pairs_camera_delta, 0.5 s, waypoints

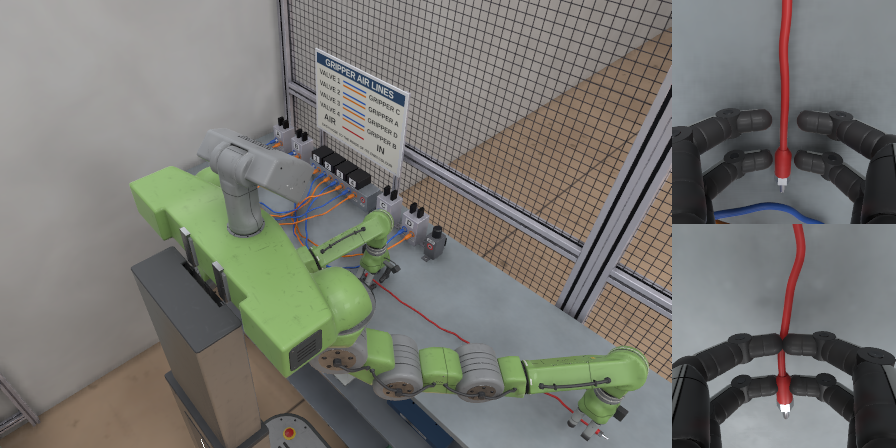R 598 483 1212, -1 74 68, 76 -44 48, 0, tips 19 -8 130, 18 7 130, -18 11 128, -18 -12 129. L 118 185 1596, -1 73 68, -71 48 -52, 18, tips 18 17 130, 18 -17 130, -18 -17 130, -18 17 130. Base. Camera 1217, 1 -73 -68

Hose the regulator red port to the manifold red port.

R: position x=+0 y=+0 z=+0 thumb thumb_x=+0 thumb_y=+20 thumb_z=-16 index index_x=+0 index_y=-31 index_z=-27 middle middle_x=+0 middle_y=-28 middle_z=-22 ring ring_x=+0 ring_y=+30 ring_z=-23 | L: position x=-1 y=+2 z=+2 rotation rx=-0.1 ry=-0.1 rz=+0.1 grip=-13 thumb thumb_x=+0 thumb_y=-6 thumb_z=+1 index index_x=+0 index_y=+8 index_z=+1 middle middle_x=+0 middle_y=+2 middle_z=+1 ring ring_x=+0 ring_y=-2 ring_z=+1 | base forward=+0 left=+0 turn_left=+0.0
